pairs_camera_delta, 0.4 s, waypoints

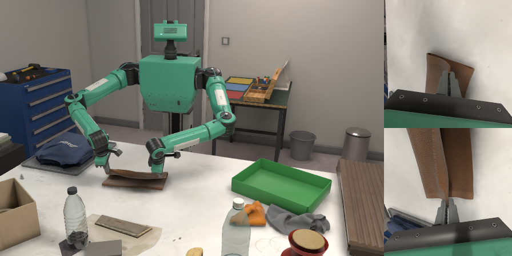R -414 199 1748, 4 71 70, -11 70 -71, 4. L -151 219 1719, 3 63 77, -10 77 -63, 3. Base. Camera 1687, 2 -94 -35

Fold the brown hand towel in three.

R: position x=-2 y=+23 z=-7 rotation rx=+2.1 ry=+0.1 rz=+0.1 grip=-3 | L: position x=-2 y=+23 z=-6 rotation rx=+2.7 ry=+0.2 rz=-0.3 grip=-3 | base forward=+0 left=+0 turn_left=+0.0
